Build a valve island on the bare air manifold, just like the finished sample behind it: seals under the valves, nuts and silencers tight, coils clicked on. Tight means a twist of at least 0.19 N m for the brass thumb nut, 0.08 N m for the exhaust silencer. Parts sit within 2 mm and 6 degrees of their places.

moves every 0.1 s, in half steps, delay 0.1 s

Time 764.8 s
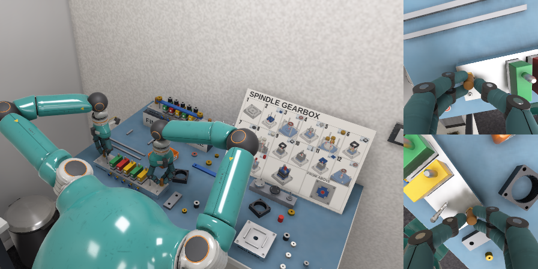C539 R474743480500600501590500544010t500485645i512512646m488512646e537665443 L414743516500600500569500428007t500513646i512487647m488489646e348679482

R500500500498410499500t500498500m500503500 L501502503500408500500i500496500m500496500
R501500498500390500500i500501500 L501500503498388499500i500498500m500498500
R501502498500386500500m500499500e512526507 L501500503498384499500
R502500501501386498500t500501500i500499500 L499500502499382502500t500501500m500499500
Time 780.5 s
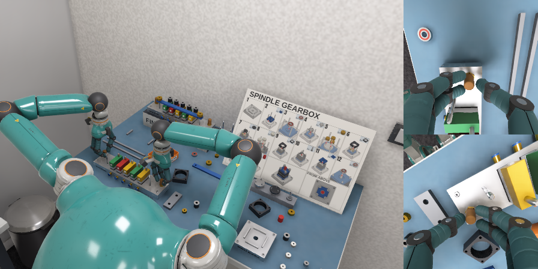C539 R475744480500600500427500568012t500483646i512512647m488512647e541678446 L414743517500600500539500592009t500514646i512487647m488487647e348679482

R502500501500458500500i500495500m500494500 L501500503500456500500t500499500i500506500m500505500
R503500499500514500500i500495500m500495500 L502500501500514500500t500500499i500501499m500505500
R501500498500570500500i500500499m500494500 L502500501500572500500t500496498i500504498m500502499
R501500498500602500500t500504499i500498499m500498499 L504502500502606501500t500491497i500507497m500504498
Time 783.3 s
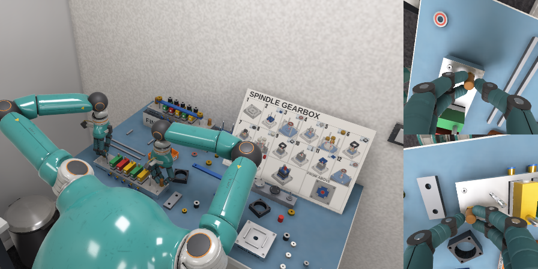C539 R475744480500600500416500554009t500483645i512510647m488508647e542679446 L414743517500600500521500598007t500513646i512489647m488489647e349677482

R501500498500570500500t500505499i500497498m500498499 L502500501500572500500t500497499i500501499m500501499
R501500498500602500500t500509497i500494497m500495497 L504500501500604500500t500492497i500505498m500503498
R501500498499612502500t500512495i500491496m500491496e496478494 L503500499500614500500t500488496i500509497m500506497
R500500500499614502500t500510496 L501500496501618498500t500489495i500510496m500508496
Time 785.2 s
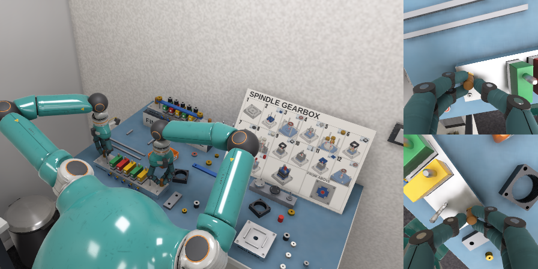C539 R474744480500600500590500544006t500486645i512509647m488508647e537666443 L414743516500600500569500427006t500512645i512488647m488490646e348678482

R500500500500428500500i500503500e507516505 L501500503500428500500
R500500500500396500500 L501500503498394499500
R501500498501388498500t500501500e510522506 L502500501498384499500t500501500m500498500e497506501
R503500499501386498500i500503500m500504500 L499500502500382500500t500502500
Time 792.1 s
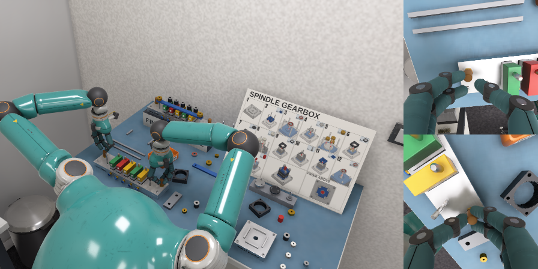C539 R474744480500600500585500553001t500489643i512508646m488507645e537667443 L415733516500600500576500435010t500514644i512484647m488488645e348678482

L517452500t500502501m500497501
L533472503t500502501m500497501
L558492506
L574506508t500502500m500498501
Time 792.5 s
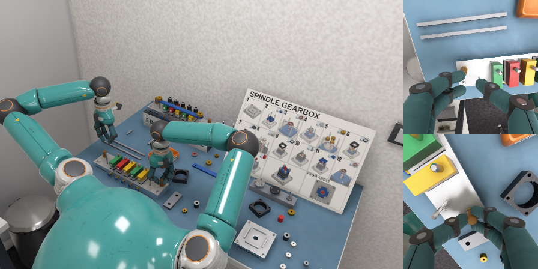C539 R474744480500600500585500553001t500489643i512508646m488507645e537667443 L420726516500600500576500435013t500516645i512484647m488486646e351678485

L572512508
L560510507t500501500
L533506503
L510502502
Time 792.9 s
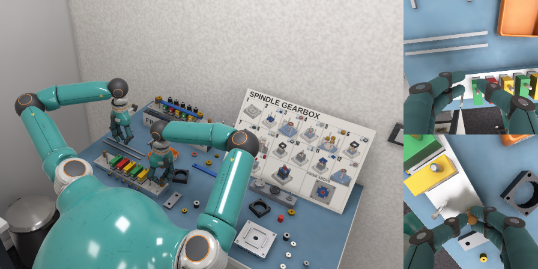C539 R474744480500600500585500553001t500489643i512507646m488507645e537667443 L434728518499600500576500435016t500517645i512484647m488484647e362680497

hold
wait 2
Lt500508503i500492502m500491502
Lt500524506i500473505m500473505
Lt500542504i500459503m500454503
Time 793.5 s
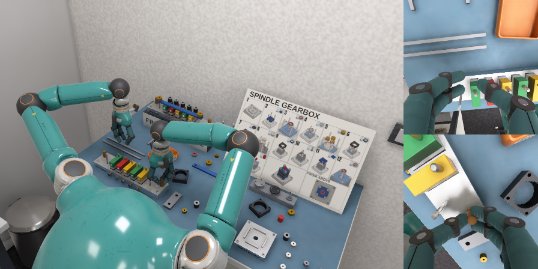C539 R474744480500600500585500553001t500489643i512508646m488507645e537667443 L434728518500600500576500435024t500521647i512480648m488480648e363680498

Lt500547498i500452498m500452498
L500500500i500465495m500466495
Lt500520494m500483495
hold
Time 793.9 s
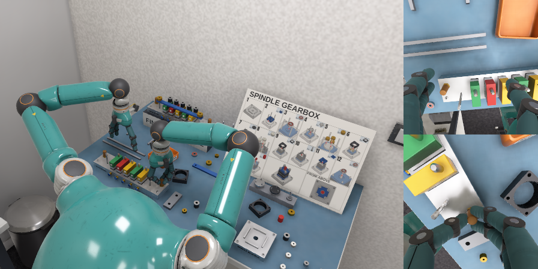C539 R474744480500600500585500553001t500489643i512508646m488507645e537667443 L434728518500600500576500435117t500567648i512433649m488432649e363680498

Lt500505498
Lt500501500
Rt500514493i500489494m500491496
Rt500503499i500500499m500501500
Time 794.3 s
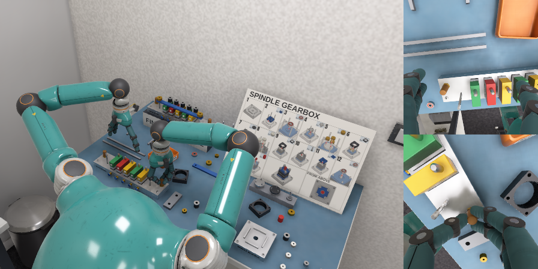C539 R474744480500600500585500553002t500488644i512508646m488507645e537667443 L434728518500600500576500435126t500575646i512426647m488426647e363680498

Rt500495502i500507501m500508502
Rt500494502i500509501m500509502
Rt500494502i500509501m500509502
Rt500497501i500505500
Ri500501500m500501500
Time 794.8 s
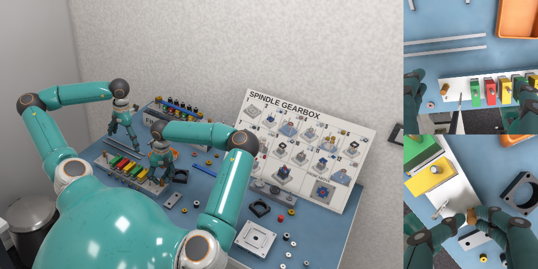C539 R474744480500600500585500553017t500482646i512516647m488516647e537667443 L434728518500600500576500435126t500575646i512426647m488426647e363680498

R501496498t500501500i500499500 L503500499t500496500i500504500m500504500
R501468498 L512502498500494500500t500488500i500512500m500512500
R501436498 L523504496500488500500m500512500
R508424497 L533504494500482500500t500490499i500510499m500511499
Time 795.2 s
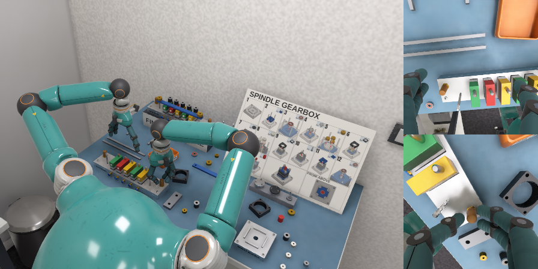C539 R474739480500600500585500553016t500483646i512516647m488517647e538664442 L436729517500600500578500438115t500567646i512435648m488434647e365680500

R519432495 L539504494500480500500t500493499i500510499m500511499
R544454487 L543506494500476500500t500494500i500510500m500512500e534498522
R571478479 L549508492500474500500t500494500i500511500m500513500
R597494472e579496448 L551506490500472500500t500494500i500512499m500513496
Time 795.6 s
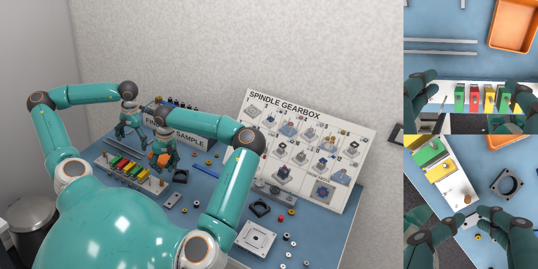C539 R481727478500600500585500553016t500483646i512516647m488517647e546660435 L445730516500600500587500451093t500558646i512447647m488448646e373680505

R614502468e588502436 L551506490500472500500t500492500i500511495m500512492
R622504465e591510429 L551506492500472500500t500492500i500512489m500514485
R622504465e584514424 L551508492500474500500t500491498i500513485m500512488
R622504465e579516415 L551508490500474500500t500491495i500511489m500510493
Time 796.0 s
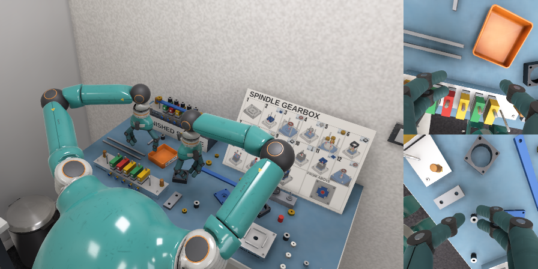C539 R505727471499600500585500553016t500483646i512516647m488517647e565661420 L456731514500600500596500470067t500549646i512463639m488466635e383681510

R623506463e569520414 L551508490500472500500t500491491i500510494m500510497
R624504464 L551506490501472498500t500490488i500509498m500506499
R622504465 L551506492501472498500t500489488i500506499m500505499
R622502465 L551506492500472500500t500490493i500504500m500502500
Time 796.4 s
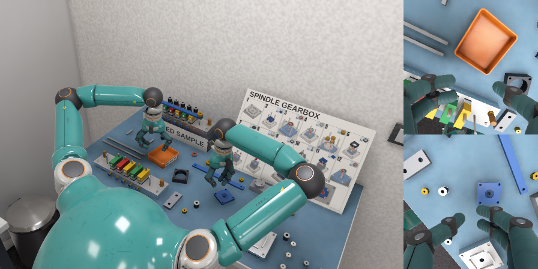C539 R529728464499600500585501553016t500483646i512516647m488517647e576665405 L466733512500600500599500488045t500538637i512474631m488476631e391681513

R622502465e534520416 L551508490500472500500t500493497
R619504466e525516422 L551508490500474500500t500494499
R614504468e517514431 L551508492500474500500t500495500
R597504472499500497500e513516447 L551508492500472500500t500495500m500501500
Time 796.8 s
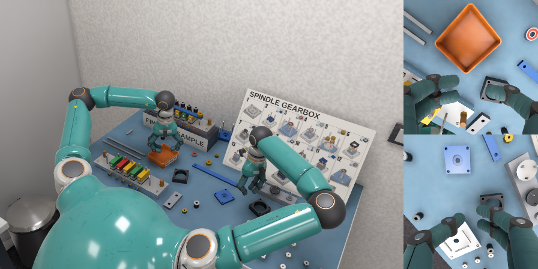C539 R555728457499600500585500553016t500483646i512516647m488517647e584670387 L477734511500600500600500509032t500527629i512478631m488478631e403681515

R571502479e508514464 L549506492500472500500t500494499i500503499m500503499
R539500488e504506480 L551506492501472498500t500500499i500501500m500501500
L551508492501472498500t500501500i500499500m500499500
L551506490500472500500i500499500
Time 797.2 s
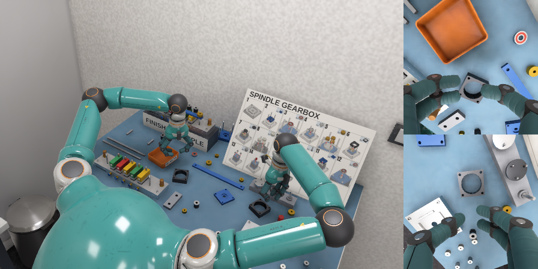C539 R572729452500600500585500553016t500483646i512516647m488517647e586672378 L489736509500600500595500532026t500522629i512479630m488479630e416682515

L551508490500472500500
L551508490501474498500
L551508492501474498500
L549506492500472500500
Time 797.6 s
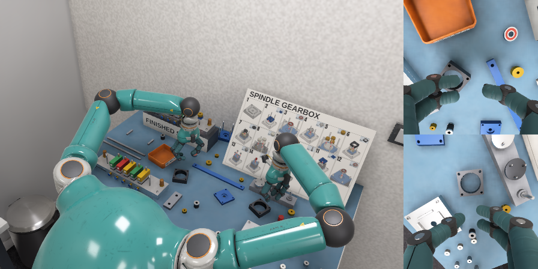C539 R572729452500600500585500553016t500483646i512516647m488517647e586672378 L499738507500600500587500549028t500523629i512478630m488478630e425682515

L551506490500472500500
L551506490500474500500e548498487
L551508492500474500500e550496483
L549508492501474498500
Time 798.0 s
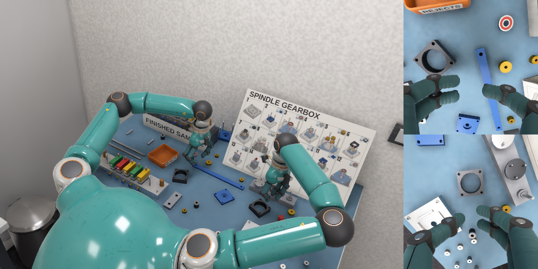C539 R571729452501600500585500553016t500483646i512516647m488517647e586672378 L510739505500600500576501565028t500523629i512478630m488478630e436683512

L546506493501474498500
L539504494500478500500
L535506494500482500500
L527510496503484499500
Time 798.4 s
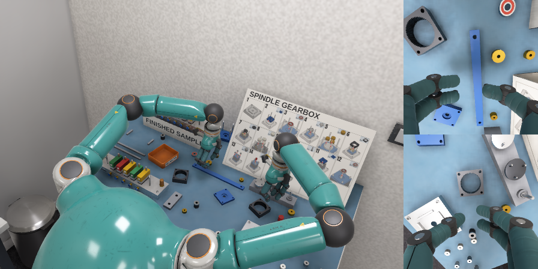C539 R571729452501600500585500553016t500483646i512516647m488517647e586673378 L520741503500600499561501579028t500523629i512478630m488478630e447683507

L520512497503488499500
L516516498500492500500
L512522498498494499500
L507526499
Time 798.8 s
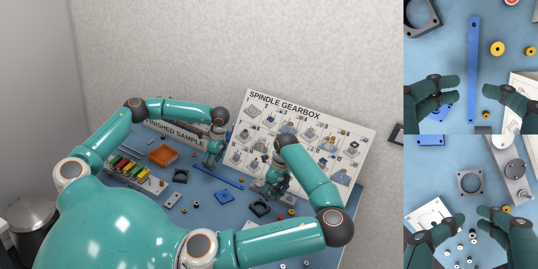C539 R571729452500600500585500553016t500483646i512516647m488517647e586673378 L525744503500600500554500584028t500523629i512478630m488478630e451685506

L503526499
L500524500
L500520500
L500512500
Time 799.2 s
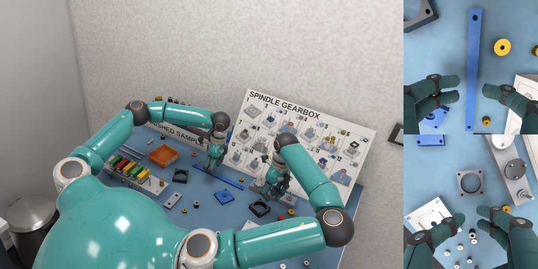C539 R571729452500600500585500553016t500483646i512516647m488517647e586673378 L525749502500600500553500585028t500523629i512478630m488478630e451688506

L500504500
hold
hold
L501516503
L500534504502500501500
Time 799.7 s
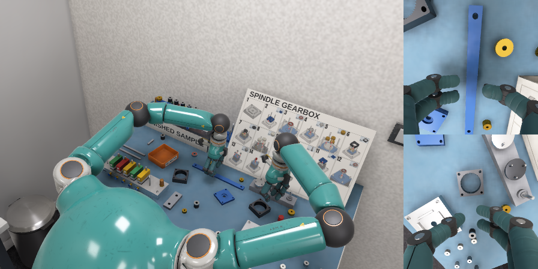C539 R571729452500600500585500553016t500483646i512516647m488517647e586673378 L526750502500600500553500585028t500523629i512478630m488478630e451689507

L501540503
L502536501
L500520500
hold
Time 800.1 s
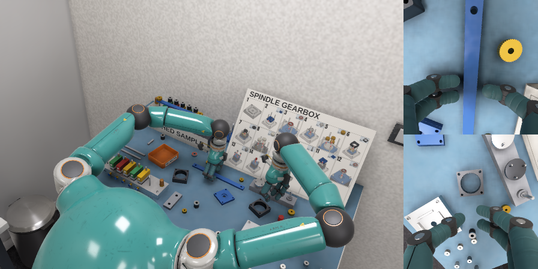C539 R571729452500600500585500553016t500483646i512516647m488517647e586673378 L526758503500600500553500585028t500523629i512478630m488478630e452692507

L500504500
Li500499501m500500501
Lt500495501i500503501m500504501
Li500504501
Lt500495500i500505500m500505500
Lt500496500i500505500m500505500
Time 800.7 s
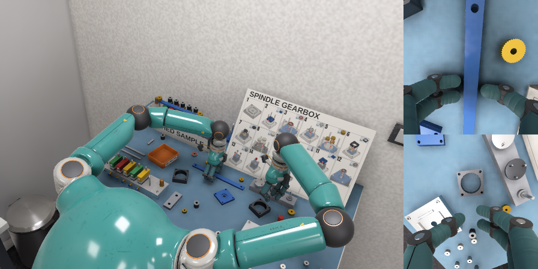C539 R571729452500600500585500553016t500483646i512516647m488517647e586673378 L526758503500600500553500585022t500520630i512481631m488481631e452692507

Li500505500m500505500
Li500505500m500505500
Lt500497500i500499500m500505500
Lt500500498i500501499m500501499
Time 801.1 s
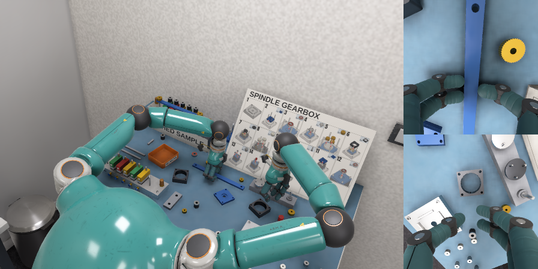C539 R571729452500600500585500553016t500483646i512516647m488517647e586673378 L526758503500600500553500585015t500517630i512485631m488485631e452692507

Lt500496497i500504498m500503498
Lt500493495i500507496m500506496
Lt500492496i500507497
Lt500492496i500507497m500507497
Li500507498m500507498
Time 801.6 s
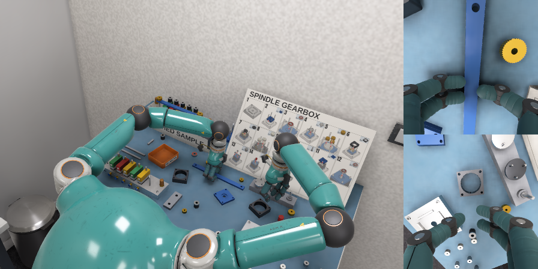C539 R571729452500600500585500553016t500483646i512516647m488517647e586673378 L526758503500600500553500585013t500516628i512486629m488486629e452692507

hold
L499500502
L499494502
L499484502
L501460498
L499438497
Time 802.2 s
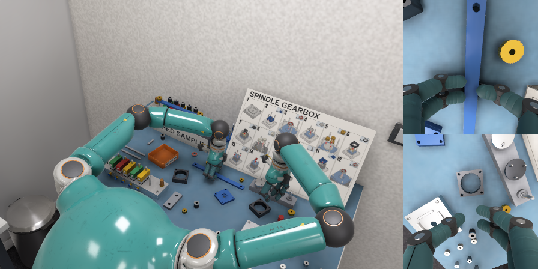C539 R571729452500600500585500553016t500483646i512516647m488517647e586673378 L525756503500600500553500585013t500516628i512486630m488486630e451690507

L494424498
L483428500
L460442497
L434462493
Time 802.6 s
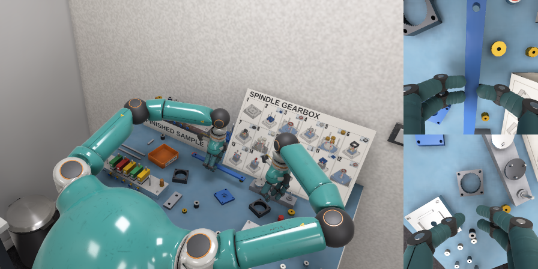C539 R572729452500600500585500553016t500483646i512516647m488517647e586673378 L523741503500600501553499585013t500516628i512486630m488486630e447683507

L406478492
L385482491
L377484489497498501500e381480523
L373486488
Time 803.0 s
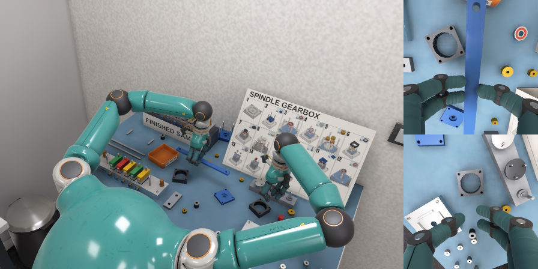C539 R571729452500600500585500553016t500483646i512516647m488517647e586673378 L502736501501600501553499585013t500516628i512486630m488486630e425678514

L373486488
L372486487
L371488489
L373490490
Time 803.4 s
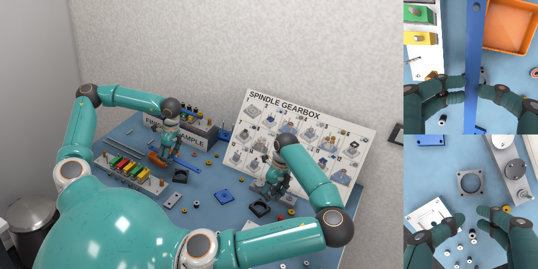C539 R571729452500600500585500553016t500483646i512516647m488517647e586673378 L478733499501600501553499585013t500516628i512486630m488486630e405677514

L375490489
L380490488
L392494491499498502500
L412502493
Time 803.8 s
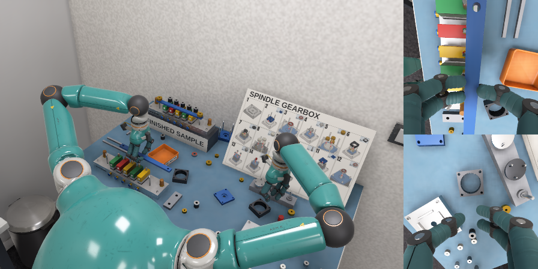C539 R571729452500600500585500553016t500483646i512516647m488517647e586673378 L448730496500600501552499585013t500516628i512486630m488486630e371677503

L441518496
L470530499
L489522500
L498508499
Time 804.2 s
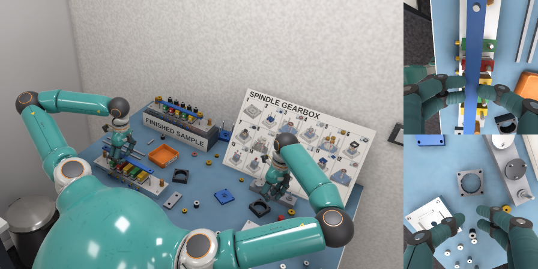C539 R571729452500600500585500553016t500483646i512516647m488517647e586673378 L437734495500600501552500586013t500516628i512486630m488486630e363678497

Lt500493497i500507497m500507496
hold
hold
L500504500499500497500t500491496i500508497m500508496
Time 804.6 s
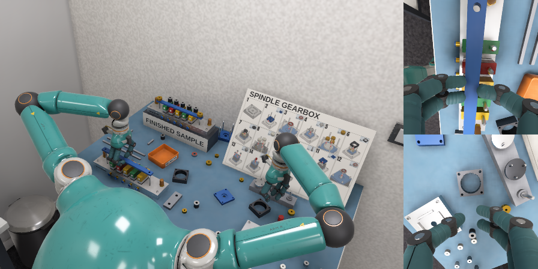C539 R571729452500600500585500553016t500483646i512516647m488517647e586673378 L437735495499600500552500586013t500516629i512486630m488486630e363678497

L501508498498500495500
L501510498497500497500
L500510500
L502510501
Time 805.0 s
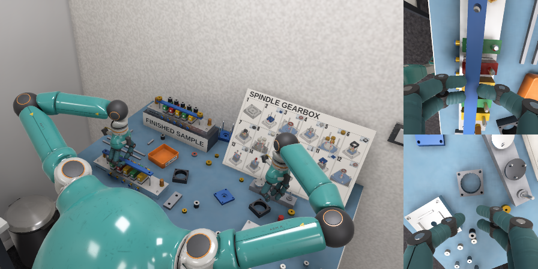C539 R571729452500600500585500553016t500483646i512516647m488517647e586673378 L437737495501600499552500586012t500516629i512487630m488487630e362679496

L500510500
L500510500
L500508500
L500508500
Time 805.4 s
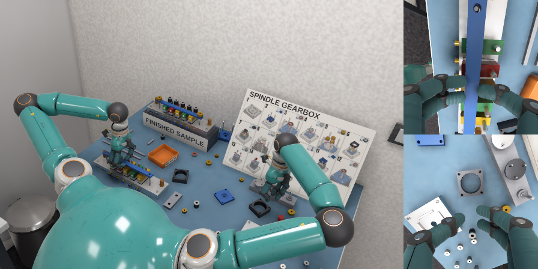C539 R571729452500600500585500553016t500483646i512516647m488517647e586673378 L437739495502600499552500586012t500516629i512487630m488487630e362679497

L500510500
L500510500
L500508500
L500508500
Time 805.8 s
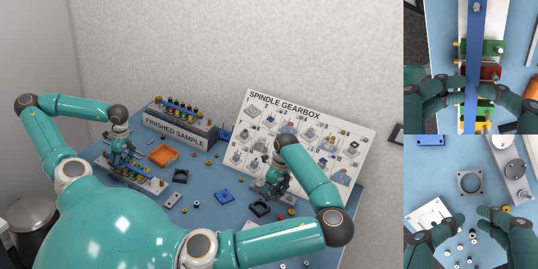C539 R571729452500600500585500553016t500483646i512516647m488517647e586673378 L437741495502600499552500586012t500516629i512487630m488487630e362680497

L500510500
L500508500
L500498500
hold
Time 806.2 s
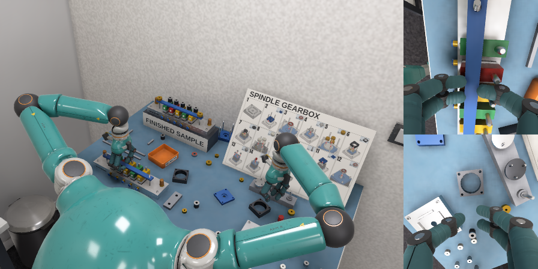C539 R571729452500600500585500553016t500483646i512516647m488517647e586673378 L437742495502600499552500586012t500516629i512487630m488487630e362680497

hold
hold
hold
hold
L500502500t500493497i500506497m500506497
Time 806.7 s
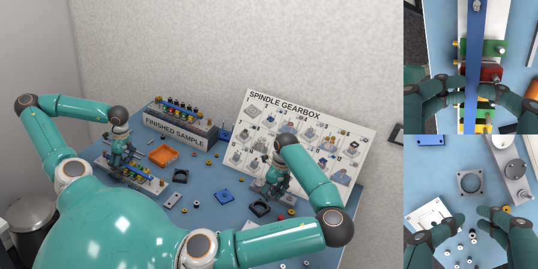C539 R571729452500600500585500553016t500483646i512516647m488517647e586673378 L437742495502600499552500585012t500516629i512487630m488487630e362680497

Lt500497499i500503499m500503499
Lt500501500i500499500m500499500
Lt500502500i500498500m500498500
Lt500503500i500497500m500497500
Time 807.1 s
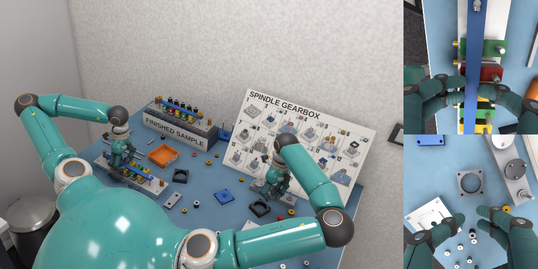C539 R571729452500600500585500553016t500483646i512516647m488517647e586673378 L437742495502600499552500586014t500517630i512486631m488486631e362680497

Lt500504500i500496500m500496500
Lt500505500i500494500m500495500
L500500500i500494500
Lt500503500i500495500m500498500
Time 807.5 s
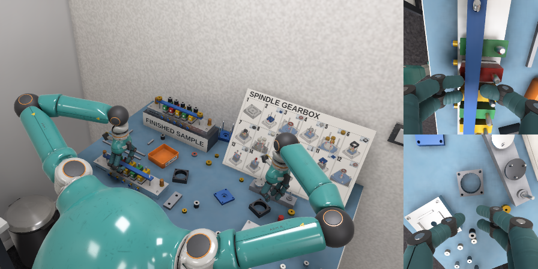C539 R571729452500600500585500553016t500483646i512516647m488517647e586673378 L437742495502600499552500586024t500522629i512481630m488481631e362680497

Lt500501500
L500496500t500499500i500500501
L500472500t500498500i500502500
L502446501i500502500
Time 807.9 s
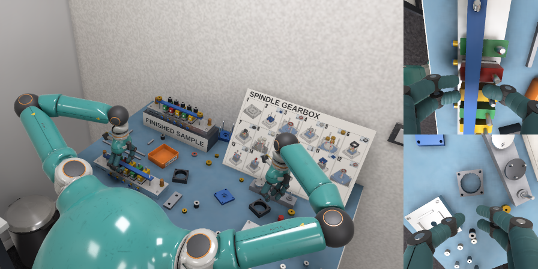C539 R571729452500600500585500553016t500483646i512516647m488517647e586673378 L437741495501600499552500585027t500523629i512478631m488480631e362679497

L512440503
L526450504
L553466513
L577478518501500503500
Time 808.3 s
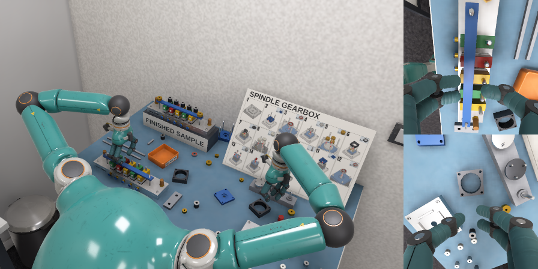C539 R571729452500600500585500553016t500483646i512516647m488517647e586673378 L440731495502600499552500586025t500522629i512479631m488480631e365678498

L579484519
L563488515
L538494509e537494515
hold
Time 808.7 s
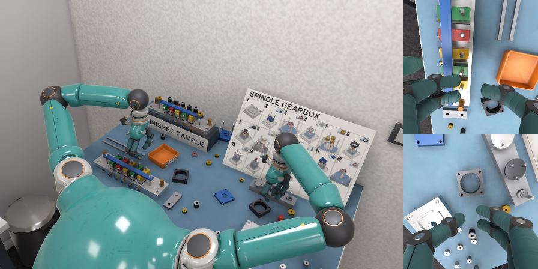C539 R572729452500600500585500553016t500483646i512516647m488517647e586673378 L455727499500600499552501586025t500522629i512479631m488480631e381677508

hold
hold
hold
Lt500505505i500495505m500495505
Lt500518514i500480514m500479514
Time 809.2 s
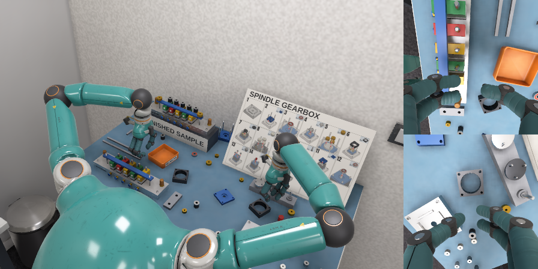C539 R571729452500600500585500553016t500483646i512516647m488517647e586673378 L457726499501600499552500586025t500522629i512479631m488480631e383677508

Lt500539517i500461517m500460517
Lt500543511i500456510m500455510
Li500470503m500471503
Lt500519498i500484499m500484498
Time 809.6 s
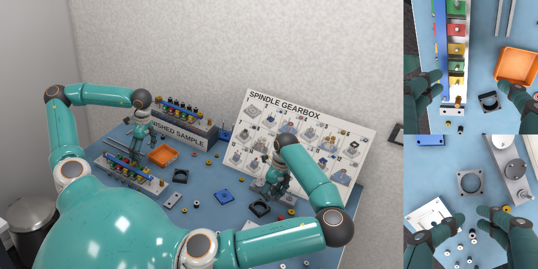C539 R571729452500600500585500553016t500483646i512516647m488517647e586673378 L457727499501600499552500586108t500562648i512438648m488437648e383677508

Li500492498m500493498
Li500496499
L502500501t500497500i500502500m500503500
L509500504502494501500t500488500i500512500m500512500
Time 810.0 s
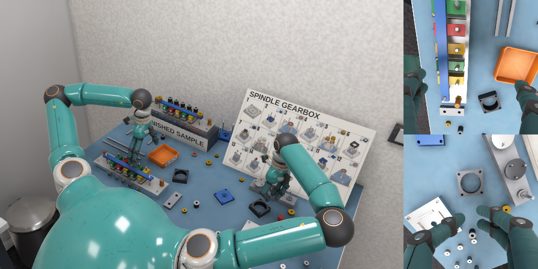C539 R571729452500600500585500553016t500483646i512516647m488517647e586673378 L457726499501600499552500586126t500575646i512427647m488427646e383677509

L521500506502486501500t500488500m500512500
L533500509500480500500t500490499i500510499m500511499
L539502511500478500500t500493499i500510499m500511499
L538502513500476500500t500494500i500511500m500512500
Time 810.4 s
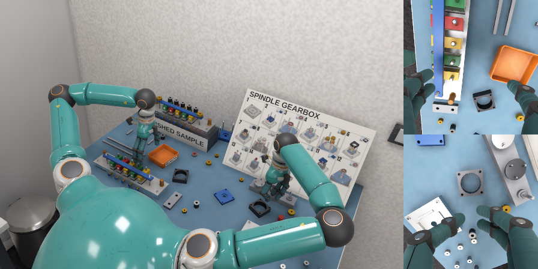C539 R571729452500600500585500553016t500483646i512516647m488517647e586673378 L462727501500600500542500591103t500561646i512440647m488442646e389677511

L538502513500476500500t500494500i500512500m500513500
L535502510500478500500t500494500i500512500m500513500
L533504509500480500500t500492500i500512500m500512500
L532506511500478500500t500492500i500512500m500512500
